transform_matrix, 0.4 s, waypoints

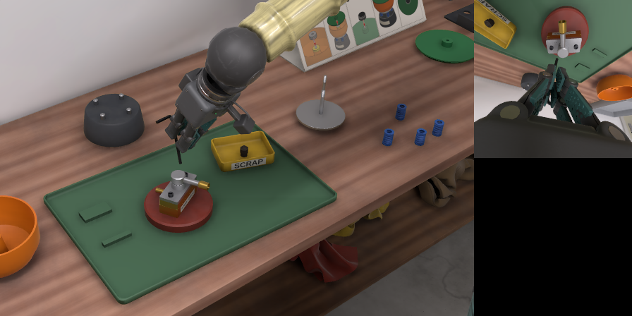R 725 82 168, 49 1 -87, 5 100 4, 4. Camera -2 807 957, 50 -59 -63, -75 -66 3
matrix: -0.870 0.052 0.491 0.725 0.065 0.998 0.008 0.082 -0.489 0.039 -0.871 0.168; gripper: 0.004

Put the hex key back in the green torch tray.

matrix: -0.991 0.125 0.038 0.752 0.127 0.990 0.066 0.122 -0.029 0.071 -0.997 0.178; gripper: 0.000
